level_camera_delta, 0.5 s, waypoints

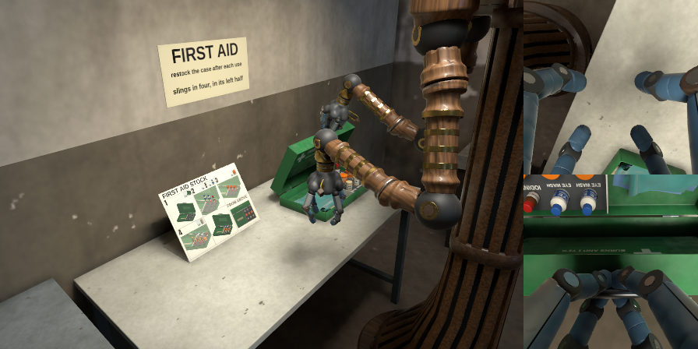R 304 533 1741, -33 89 31, -94 -32 -9, 0, tips 0 -9 179, 9 1 179, 0 9 179, -10 -1 178. L 196 660 1133, 1 100 0, -88 1 -48, 80, tips 0 50 179, 50 0 179, 0 -50 179, -50 0 179. Base. Camera 1678, -2 40 92, 100 5 0

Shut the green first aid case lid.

R536521467507499507500t500523484i467500475m500466474r532501476 L500500500500500500501t500500500i500500500m500500500r499500500 B500500500
